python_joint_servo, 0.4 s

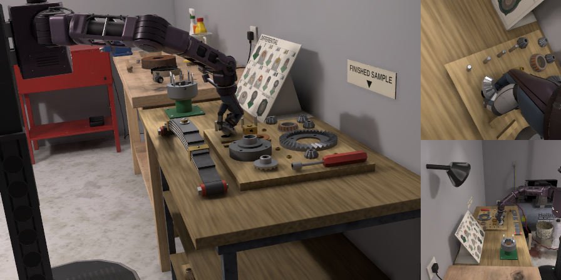R joints 88 46 -120 67 101 -55 9, 520 -311 49, -51 -9 -85, 84 15 -52, 0, tips 14 31 102, 14 49 103, 6 36 55, -8 33 50, -18 34 45. Torso joints 719. Base. Camera -91 -1740 514, 35 89 -31, 92 -39 -7
arm.servo_j([1.533, 0.795, -2.102, 1.163, 1.764, -0.954, 0.150])
arm.gripper.move(0.000)
arm.move_thumb(0.014, 0.031, 0.102)
arm.move_index(0.014, 0.049, 0.103)
arm.move_middle(0.006, 0.036, 0.055)
arm.move_ring(-0.008, 0.033, 0.050)
arm.move_little(-0.018, 0.034, 0.045)
torso.move(0.719)
base.move(0.000, 0.000, 0.000)

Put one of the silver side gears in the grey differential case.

arm.servo_j([1.584, 0.817, -2.097, 1.212, 1.754, -1.008, 0.173])
arm.move_thumb(0.015, 0.043, 0.098)
arm.move_index(0.016, 0.037, 0.099)
arm.move_middle(0.006, 0.037, 0.053)
arm.move_ring(-0.008, 0.034, 0.048)
arm.move_little(-0.018, 0.035, 0.043)
